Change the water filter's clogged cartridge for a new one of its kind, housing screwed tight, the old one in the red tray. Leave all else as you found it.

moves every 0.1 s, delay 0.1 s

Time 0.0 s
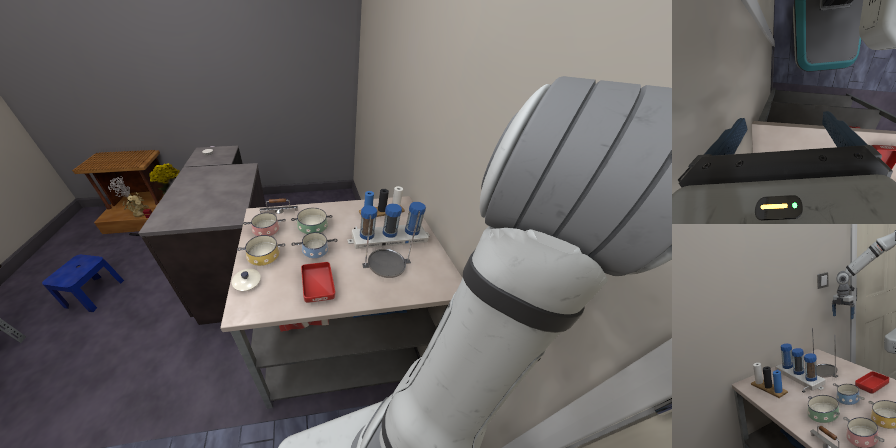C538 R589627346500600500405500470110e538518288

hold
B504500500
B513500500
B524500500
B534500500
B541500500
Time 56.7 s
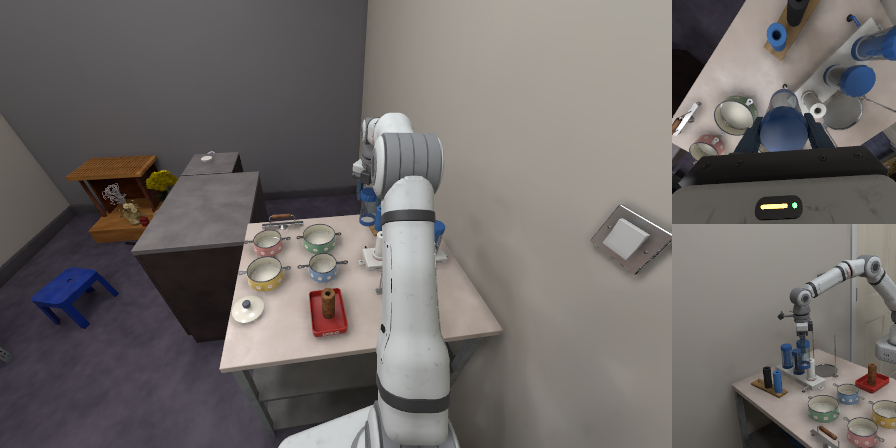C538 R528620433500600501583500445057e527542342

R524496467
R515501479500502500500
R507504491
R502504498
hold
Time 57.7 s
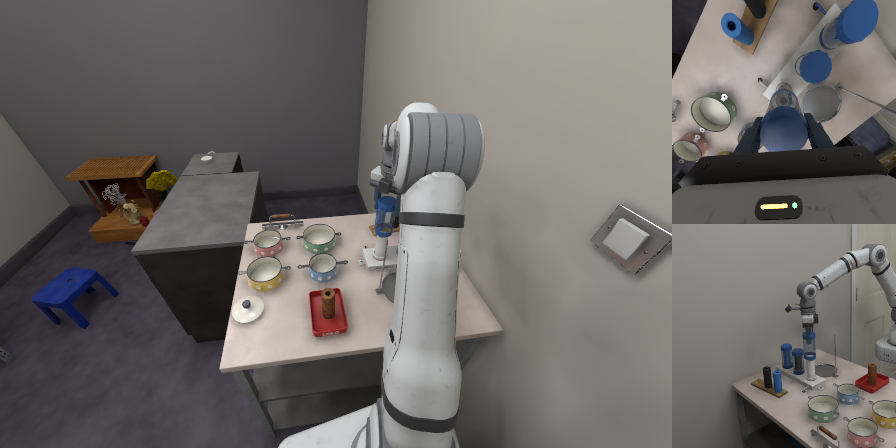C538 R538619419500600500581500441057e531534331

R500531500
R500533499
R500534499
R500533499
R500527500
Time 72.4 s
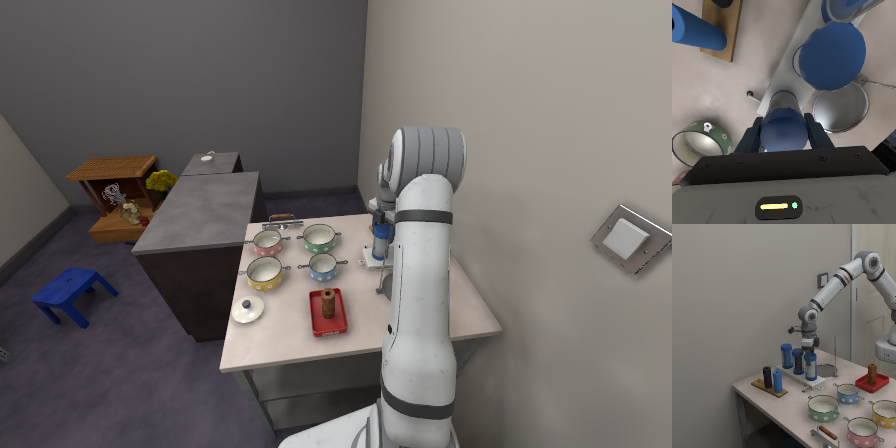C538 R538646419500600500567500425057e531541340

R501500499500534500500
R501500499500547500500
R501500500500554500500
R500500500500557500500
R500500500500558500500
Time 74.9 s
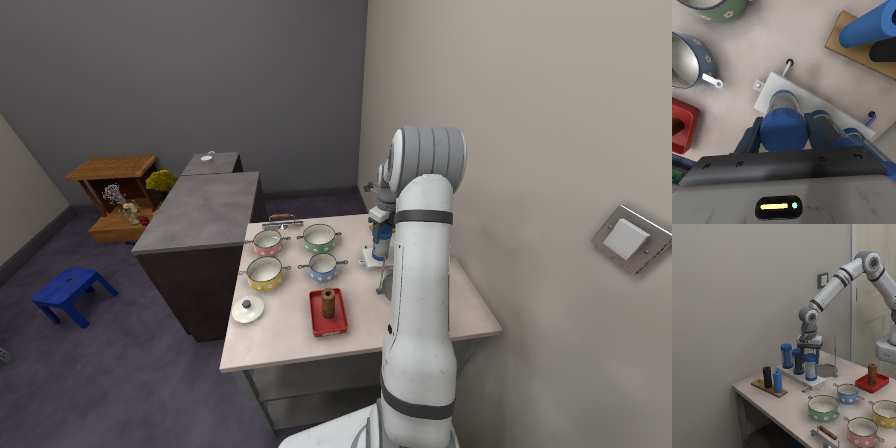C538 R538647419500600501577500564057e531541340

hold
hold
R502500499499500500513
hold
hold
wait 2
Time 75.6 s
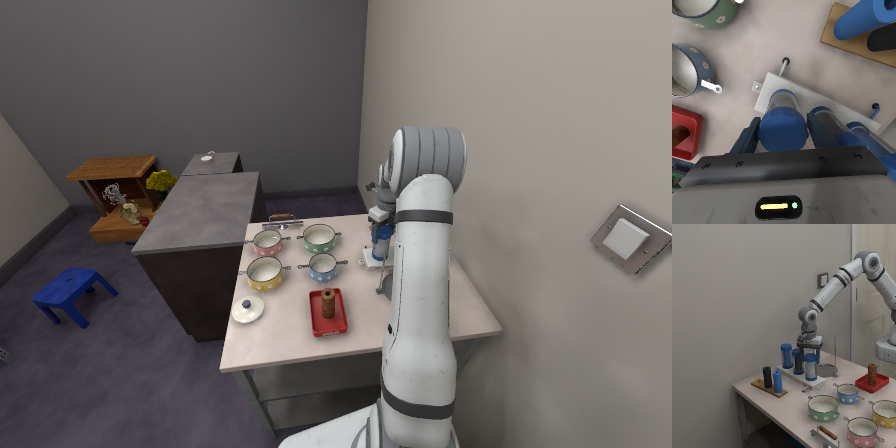C538 R538647419500600500579500561069e531541340

hold
R500499500500490500500
R500499500500474500500
R500500500500460500500
R500500500500450500500
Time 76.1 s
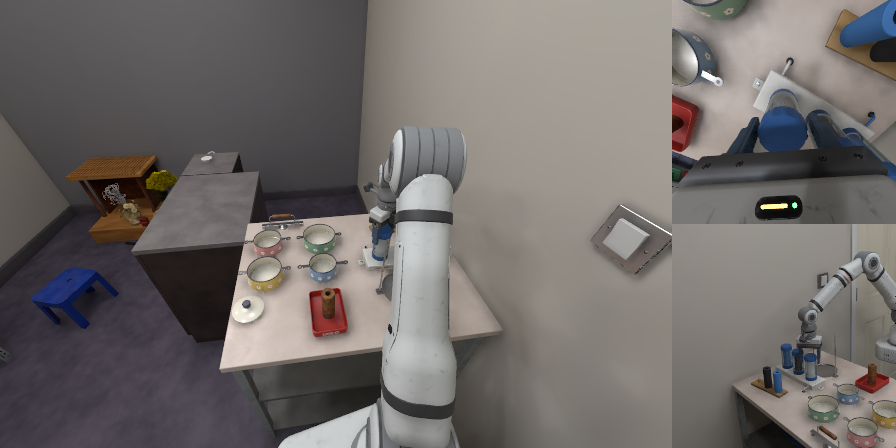C538 R538647419500600500568500574070e531541340

R500500499500445500500
R500499499500443500500
R500500500500443500500
R500500500499443500500
R500500500499443500500
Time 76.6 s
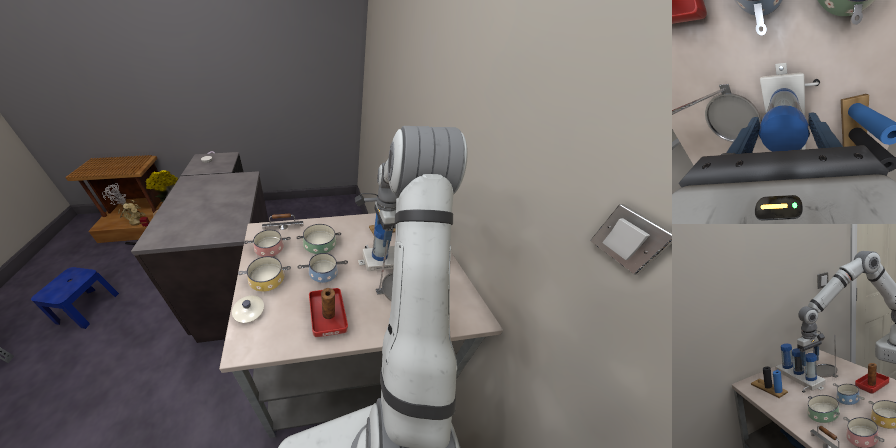C538 R538647419500600500476500597070e531541340

R500499500500443501500
R500500500500443501500
R500500500500443500500
R500500500500443500500
R500499500500443500500
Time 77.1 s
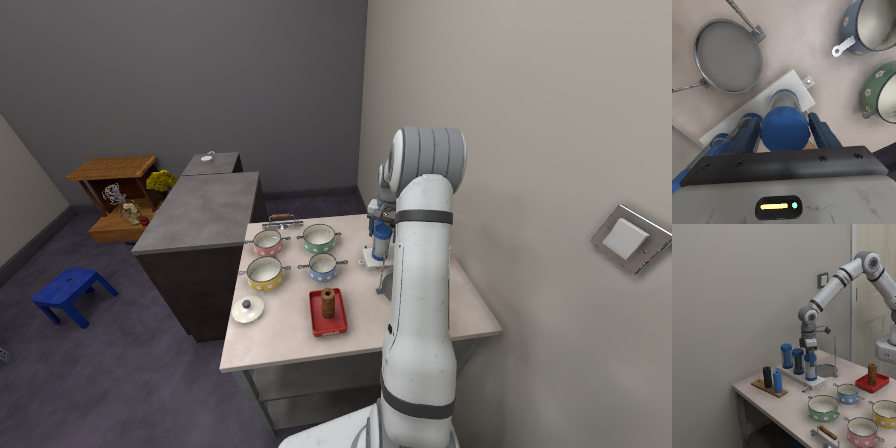C538 R538647419500600500404500529070e531541340

R501499500500443500500
R500500500500443500500
R500500500500443500500
R500500500500443500500
R500500500500443500500
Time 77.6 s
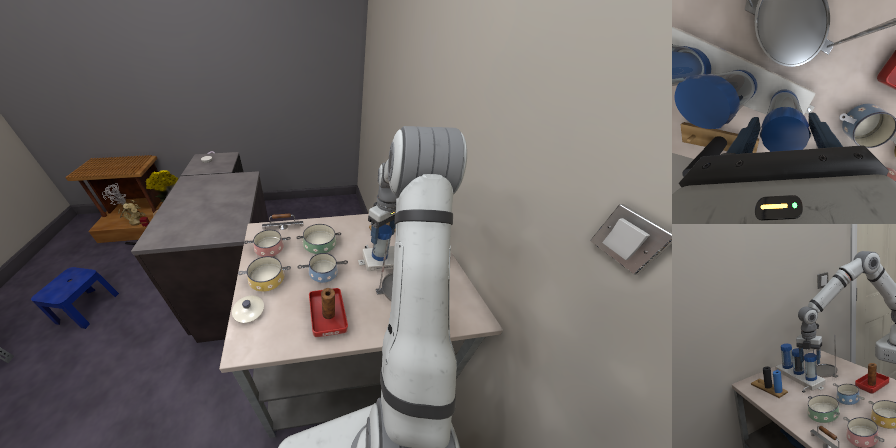C538 R538647419500600500427500432070e531541340

R500500499500443500500
R500500499500443500500
R500499500500443500500
R500499500500446500500
R500500500500452500500
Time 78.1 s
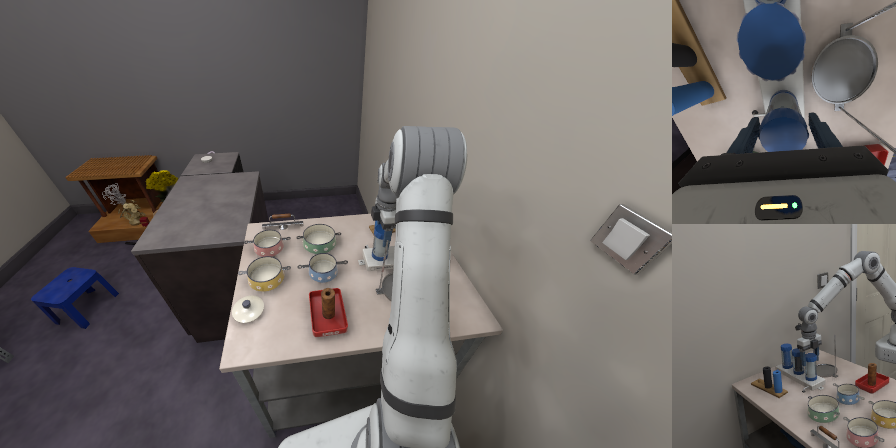C538 R538647419500600500522500402070e531541340

R500500500500465500500
R500500500500483500500
hold
hold
R500499500500501500479
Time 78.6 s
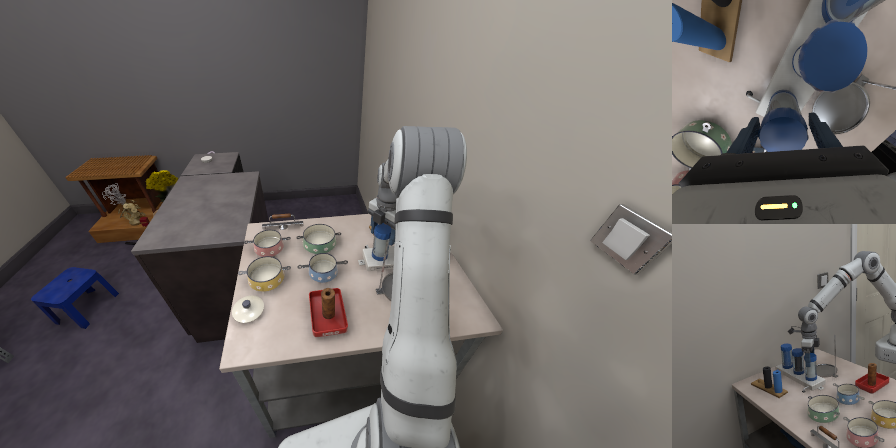C538 R538647419500600500567500426070e531541340

hold
R500500500
hold
hold
hold
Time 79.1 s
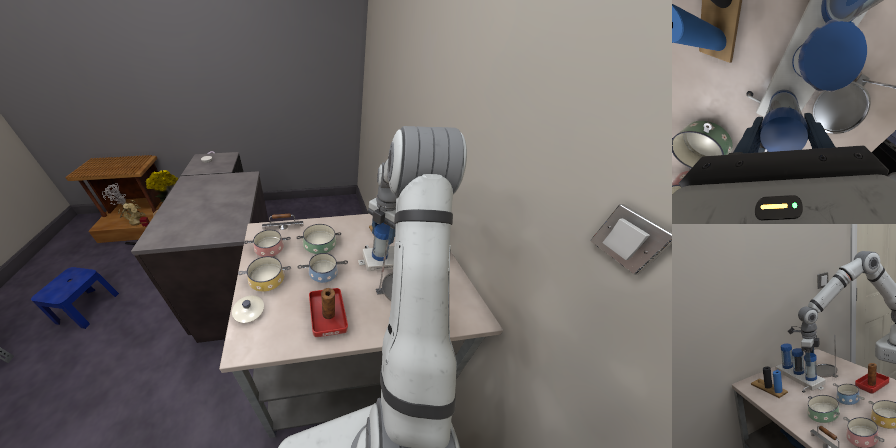C538 R538647419500600500567500425058e531541340

R501500499500506500500
R501500499500518500500
R501500499500533500500
R501500499500546500500
R501500500500553500500
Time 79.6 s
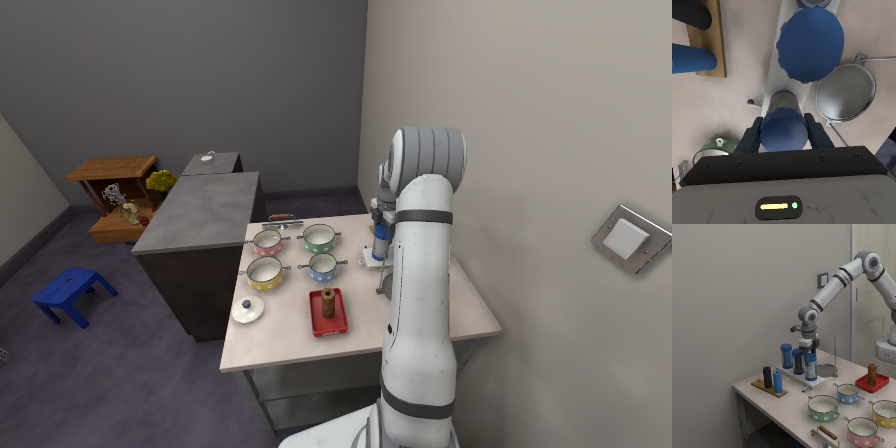C538 R538647419500600500538500408057e531541340

R501500500500556500500
R501500500500556500500
R501500500500556500500
R501500500500556500500
R501500501500556500500
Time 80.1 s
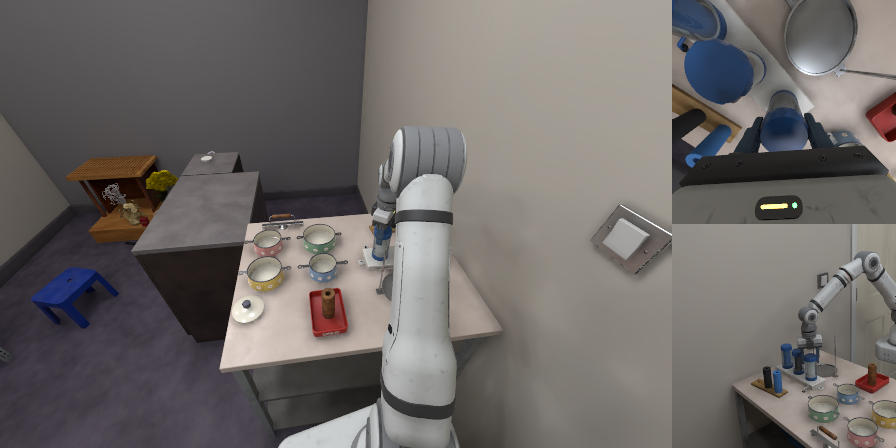C538 R538647419500600500442500418057e532541340

R501500501500556499500
R501500501500556499500
R501500501500556499500
R501500501500556499500
R502500501500556499500
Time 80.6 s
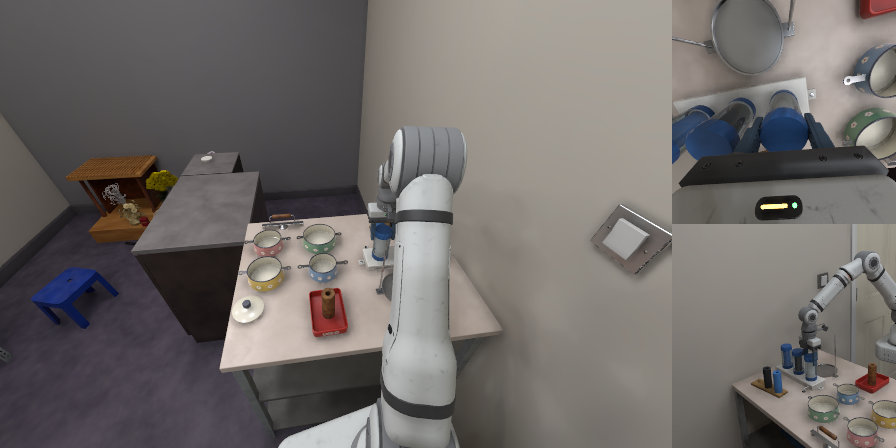C538 R538647419499600500400499506057e532541340

R502500501500556499500
R502500501500556499500
R502500501500556499500
R502500501499556499500
R503500500499556499500
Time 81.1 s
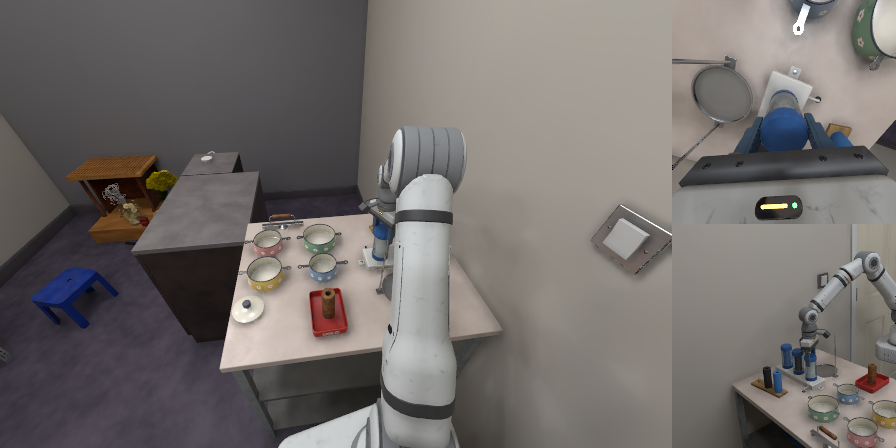C538 R538647419500600500452499588057e532541340

R503500500499556499500
R503500500499556499500
R503500500499556500500
R503500500499556500500
R502500499499547500500
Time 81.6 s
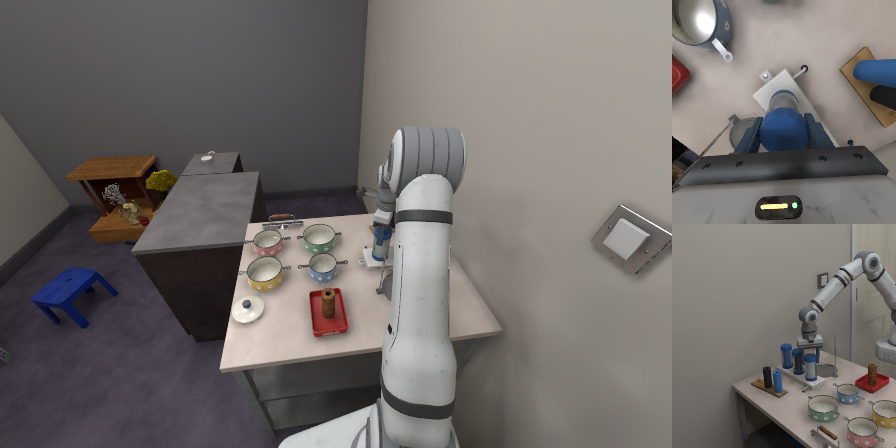C538 R538647419500600501549500587057e532541340

R502500499499531500500
R500500501500517500500
hold
R500500501500507500500
hold
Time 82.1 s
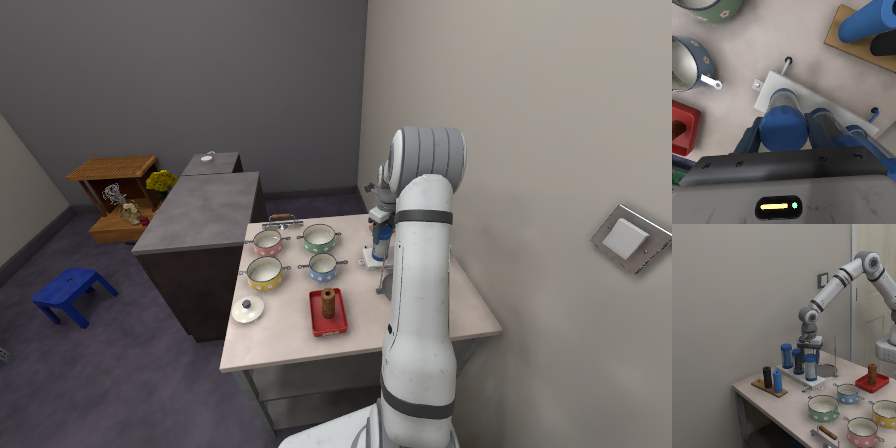C538 R538647419500600500576500565057e531541340

hold
R501500501500505500515
hold
hold
hold
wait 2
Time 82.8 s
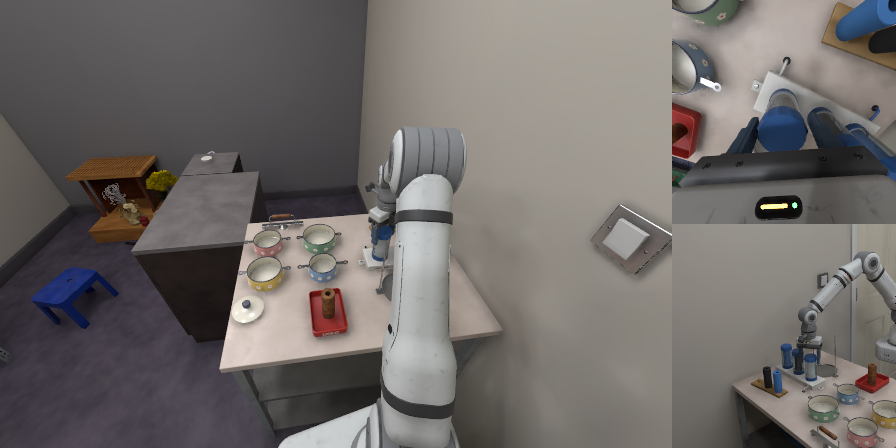C538 R539647419500600500578500563072e531541340

hold
hold
R500487500500496500500
R500473500500492500500
R500460497500489500500
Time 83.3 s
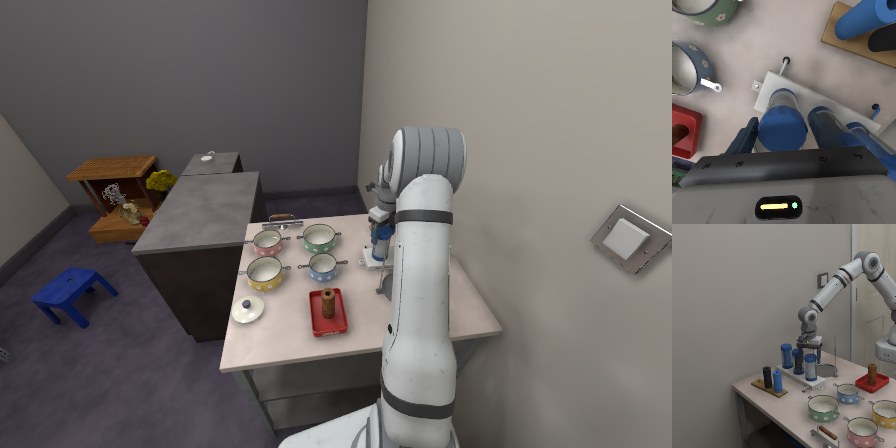C538 R539646419500600500578500563072e531540339

R499456492500487500500
R499459480500485500500
R498467467500485500500
R498478457499486500500
R497486453499486500500
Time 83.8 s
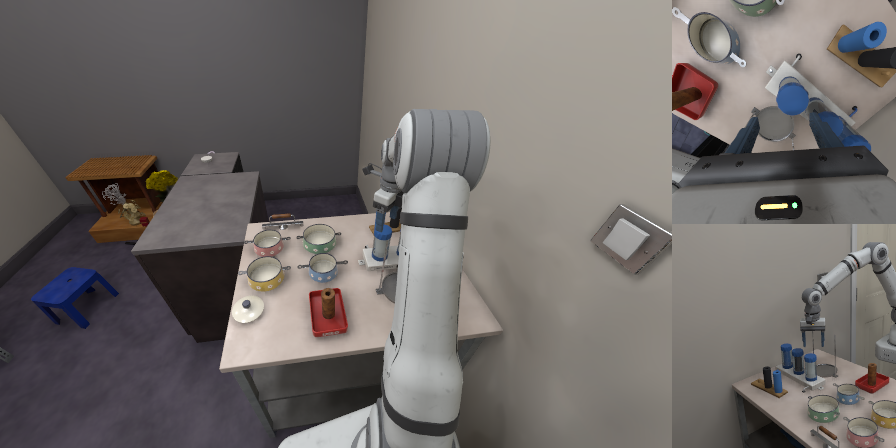C538 R538625411500600501560499580072e530531326

R497490456499487500500
R498492462500489500500
R499495474500492500500
R499497485
R500499495499499500500
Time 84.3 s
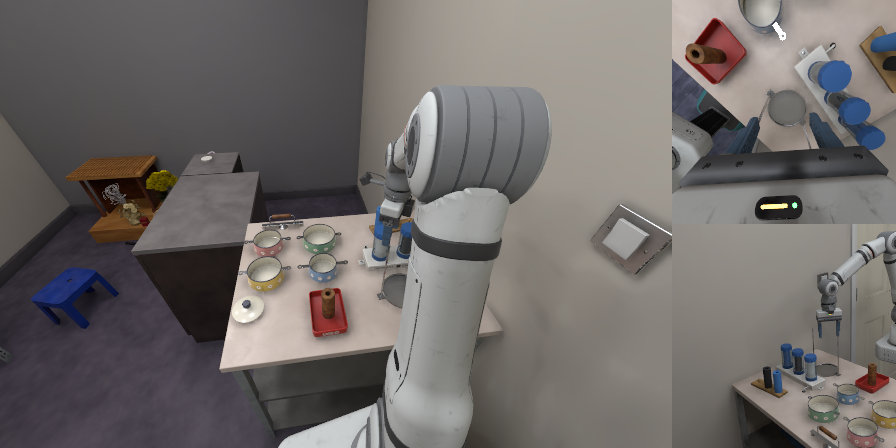C538 R537620391500600501542499591072e529522307

R500500499
hold
R500500500
R500498500
R499489500500499500500
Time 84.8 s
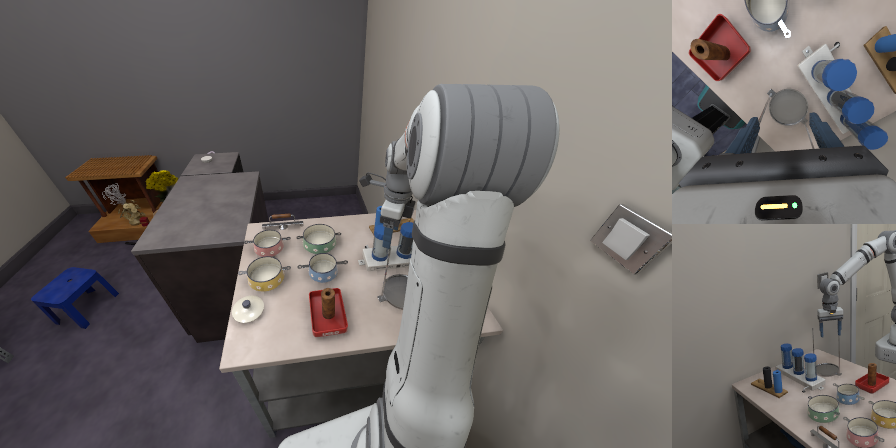C538 R537620389500600500541500591072e529521306

R497479501
R495470502500499500500
R495467503500499500500
R496468502
R497473501500499500500
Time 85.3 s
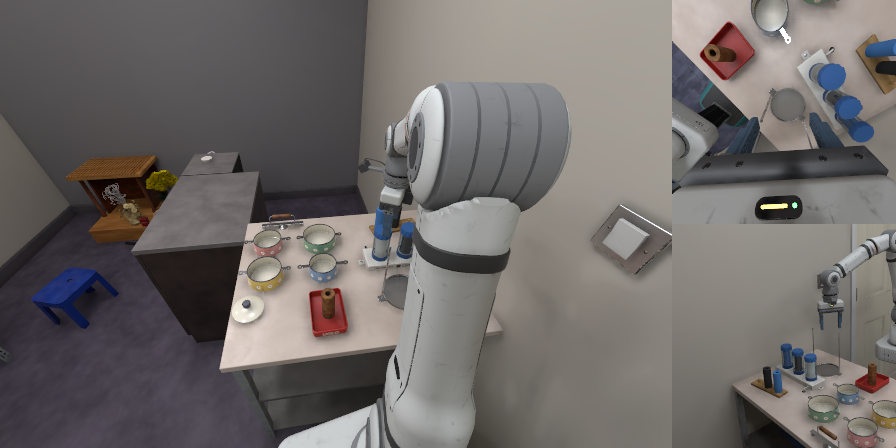C538 R535608390500600500539500592072e528520303

R498481501
R499490501
R499496501
hold
hold
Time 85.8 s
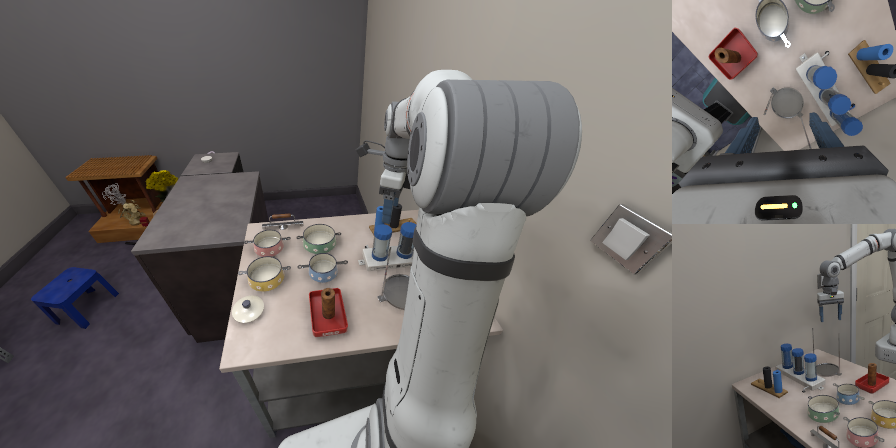C538 R534600390500600500539500592072e527519301

hold
hold
hold
hold
hold
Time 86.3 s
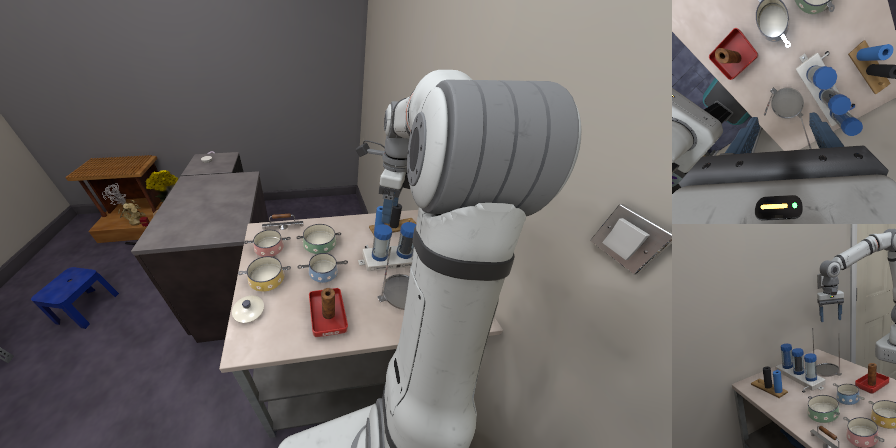C538 R534600391500600500539500592072e527519301

hold
hold
hold
hold
hold
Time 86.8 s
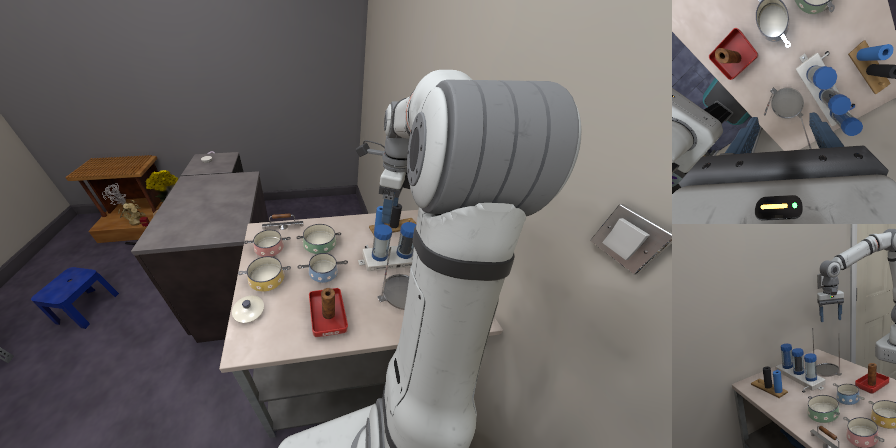C538 R534600391500600500539500592072e527519301

done
